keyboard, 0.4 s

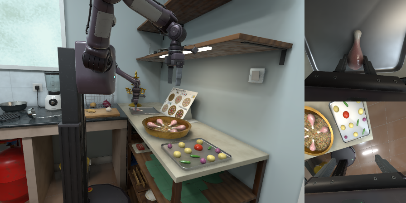R 100 36 699, 0 100 0, 17 0 -99, 110. L -157 386 1541, 0 100 0, 11 0 -99, 41. Base. Camera 410, 1 19 98, 100 -5 0

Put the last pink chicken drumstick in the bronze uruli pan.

L> r32 x2
